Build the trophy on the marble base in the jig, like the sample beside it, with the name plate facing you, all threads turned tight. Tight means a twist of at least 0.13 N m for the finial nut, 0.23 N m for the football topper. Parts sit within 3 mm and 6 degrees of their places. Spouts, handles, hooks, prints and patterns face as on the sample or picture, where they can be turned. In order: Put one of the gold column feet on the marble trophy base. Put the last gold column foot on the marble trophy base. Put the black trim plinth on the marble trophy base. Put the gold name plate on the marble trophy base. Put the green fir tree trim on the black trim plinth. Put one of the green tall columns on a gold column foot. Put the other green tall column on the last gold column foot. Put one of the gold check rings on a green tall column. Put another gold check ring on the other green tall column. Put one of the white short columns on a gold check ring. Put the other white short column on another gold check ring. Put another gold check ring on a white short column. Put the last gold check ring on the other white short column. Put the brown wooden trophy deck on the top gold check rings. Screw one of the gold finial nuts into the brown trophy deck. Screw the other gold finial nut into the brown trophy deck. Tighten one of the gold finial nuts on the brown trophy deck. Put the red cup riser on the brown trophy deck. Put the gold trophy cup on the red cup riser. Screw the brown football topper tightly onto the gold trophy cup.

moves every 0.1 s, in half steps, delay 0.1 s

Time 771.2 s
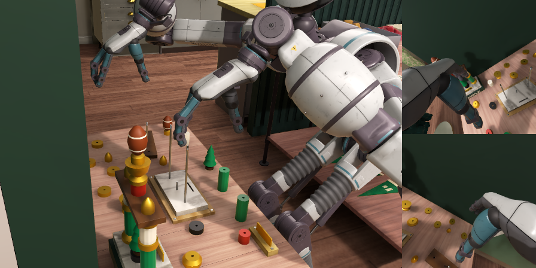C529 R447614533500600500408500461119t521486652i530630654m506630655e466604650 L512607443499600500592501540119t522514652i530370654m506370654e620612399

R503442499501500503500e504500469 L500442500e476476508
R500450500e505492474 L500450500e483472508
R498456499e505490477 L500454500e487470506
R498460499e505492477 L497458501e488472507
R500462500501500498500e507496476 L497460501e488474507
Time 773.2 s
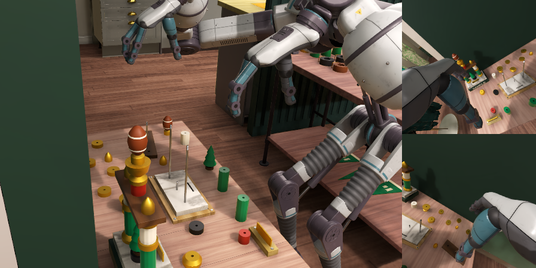C529 R475594528499600500409500459119t521486652i530630654m506630655e490606633 L542587440499600500591501542119t522514652i530370654m506370654e640601402

hold
hold
hold
hold
hold
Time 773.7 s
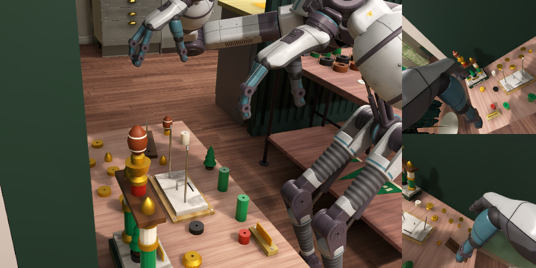C529 R476596527500600500409500459119t521486652i530630654m506630655e497606632 L544588440500600500591500542119t522514652i530370654m506370654e647601402

hold
hold
R497502500
hold
hold
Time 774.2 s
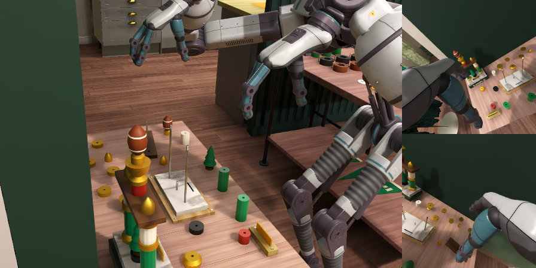C529 R477595527500600500409500459119t521486652i530630654m506630655e497606632 L545588440500600500591500542119t522514652i530370654m506370654e648601402

hold
Li499500500m500504500
Li497500500m500529496
Li494500499m501562475
Li493500499m502564452
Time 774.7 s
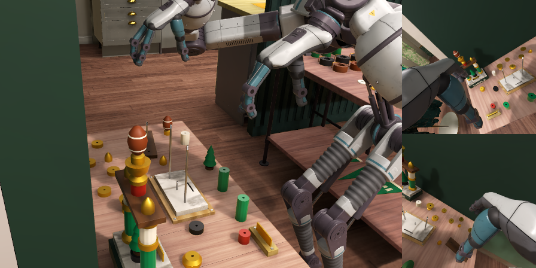C529 R478595527500600500409500459119t521486652i530630654m506630655e497606632 L545587440500600500591500542113t522514652i528371654m506389653e647601402

Lm502541448
Lm502516468
Lm501504489
Lm500502493
hold
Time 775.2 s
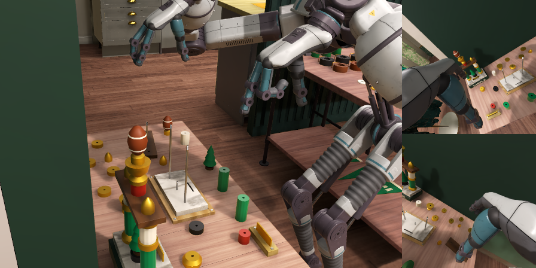C529 R478595527500600500409500459119t521486652i530630654m506630655e497606632 L545587440500600500591500542086t522514652i522371653m508445598e647601402

R500502503500496500500t500503501i500497501m500497500e499494512 L497508498502498501500t500497501i500510502e510498500
R501506508500490500500t500506501i500494501m500493500e500484534 L490526493503494502500t500494501i500514502e527490497
R506510516500480500500t500509501i500491501m500490500e505474559 L480546486505488506500t500491501i500515501e539494496
R507514525500470500500t500510500i500490500m500489500e510474576 L472566480508482510500t500490500i500512500e540510501
R508518530500464500500t500510500i500490500m500490500e517484580 L464582478511478512500t499489500i499510500
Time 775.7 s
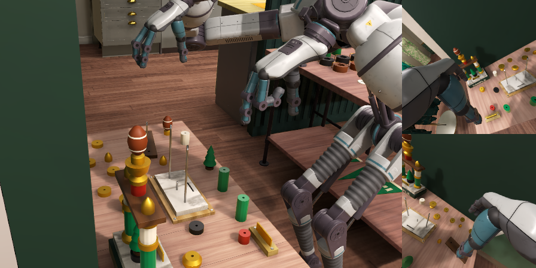C529 R478597529500600501414500450107t522494653i530621655m506622654e497603638 L542594438497600502588502548070t522506653i522386654m508446593e652600401

R508520530498462499500t500511500i500490500m500490500e522500574 L461592475512476514500t500489500i500510496
R508522530498460499500t500511500i500490500m500489500 L458594473512476514500t500489500i501511490
R509522533498460499500t500511500i500489500m500489500 L458596473512476514500t500490499i501507492
R509522533498460499500t500511500i500489500m500489500 L457596475511476512500t500490494i501504492e511558515
R509520533500460497500t500503500i500499500m500499500e523528543 L458596476511474512500t502489486i501503493e505566521
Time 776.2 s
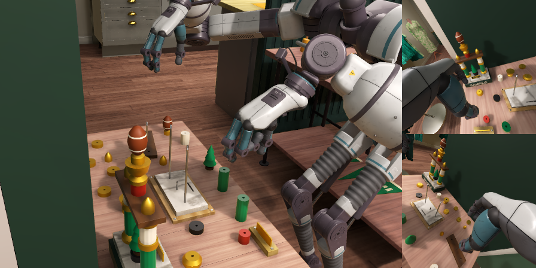C529 R481602537499600500435500424074t522511653i530604655m506605654e502603656 L531617431485598511576504565045t521489653i523402646m508446593e659609404

R507520532500460497500t501515499i500492499m500495499e522526535 L458596473511474515500t502491493i500503499
R508522530500460500500t499500500i500498500m500498500 L458596473511474515500t501488502i502512495m501500497
R508522530500462500500t500502500i500497500m500496500 L458598473511474512500t499501500i500500498m501500500
R508518530500462500500 L458596476511474512500t500500494i500498500
R506518526500468497500 L458596476510474514500t499494494i500503500m500500499
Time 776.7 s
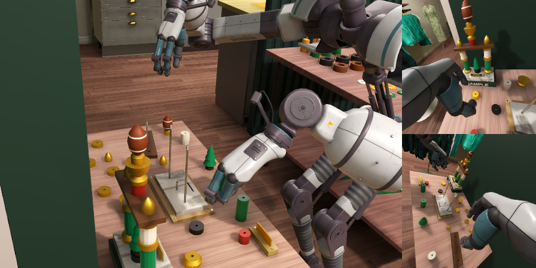C529 R483607545499600500466500406061t521518653i530599655m506599654e508608666 L520641425471594517559504581029t523477645i524409639m509446592e659624409

R506514519500476497500m500499500 L457598475511474515500t499504499i500498500m499500501e493560531
R504508512501486498500 L458594476511476512500t500502499i500498500
L463588476511478512500t501497498i500503499m500500499
R500502500500498500500 L467576481508480510500t501501497i500498499m501500500
L476558486506484509500t501502497
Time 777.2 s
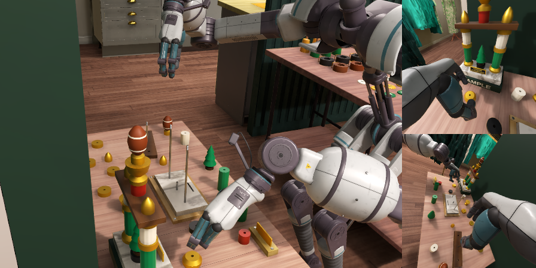C529 R484609549500600500481500402060t522518653i530599655m506598654e511610671 L509664419458589519541500591028t523476640i524409640m508446592e656639417

L484536491503488507500t500504498m500500501
L493516495
hold
L500500500500500500500
L500500500
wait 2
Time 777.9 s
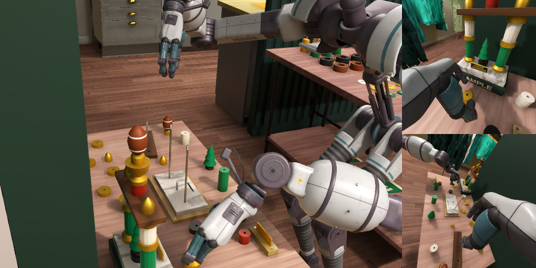C529 R484610549500600500481499402060t522518653i530599655m506598654e511610671 L506671417453587518535500594033t523479638i524405639m509446593e655646421

hold
L500516497e503500500
L500532497e505504503
L500542497e505510506
L500540500e506512509
L502534501
